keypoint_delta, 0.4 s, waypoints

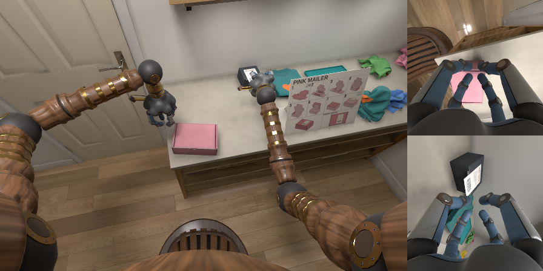R 315 717 811, 17 44 88, 63 -74 25, 34, tips 0 -27 179, 27 0 179, 0 27 179, -27 -1 179. L -182 710 524, 0 100 2, -68 -1 73, 25, tips 0 22 179, 22 0 179, 0 -22 179, -22 0 179. Base. Head 0 58. Camera 1679, 0 85 53, 100 0 0

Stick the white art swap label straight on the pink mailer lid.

R502533505501473516493484505t500505498i495500498m500495498r505500498 L500500500497500503503500496t500500500i500500500m500500499r499501500 B499500500 E502500
